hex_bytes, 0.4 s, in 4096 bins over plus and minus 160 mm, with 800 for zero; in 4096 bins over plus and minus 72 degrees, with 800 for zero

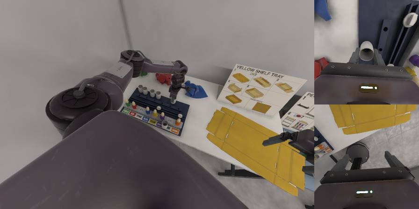R 447 403 49, 0 100 0, 72 0 -69, 110. L 129 677 493, 0 100 0, -39 0 -92, 40. Base. Head 44 57. Camera 1542, 0 84 54, 100 0 0

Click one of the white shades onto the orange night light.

80080080080080080000085C8A94C5800800800B8E800800800800800
